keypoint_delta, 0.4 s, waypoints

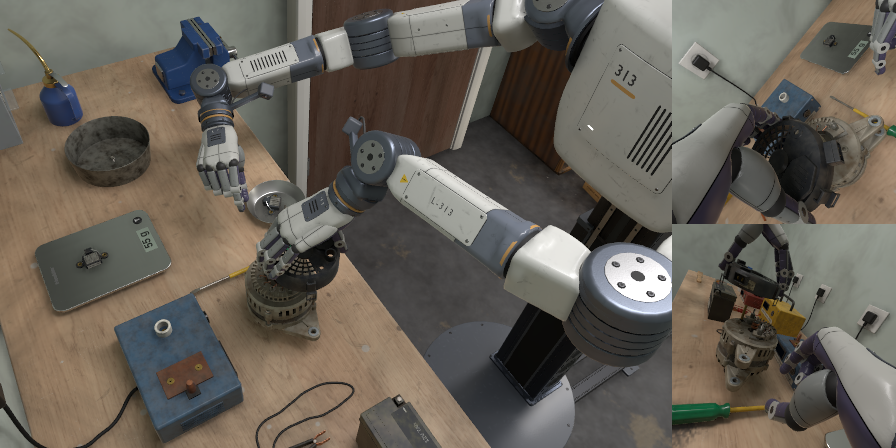R -125 777 696, 29 84 -46, -1 -48 -88, 20, tips 15 23 125, 15 72 126, 6 43 74, -10 40 66, -22 39 59. L -8 698 521, 1 100 0, 98 -1 22, 96, tips 14 15 122, 21 -107 123, 4 -106 125, -13 -102 122, -28 -99 105. Base. Camera 914, 5 77 64, 100 -6 0

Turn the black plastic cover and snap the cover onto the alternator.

R500500500500499496500503504t500499499i500499499m500500500r500500500l500500500 L467512521497500475500499529t499471505i500515504m501512501r501506501l500499499 B500500500
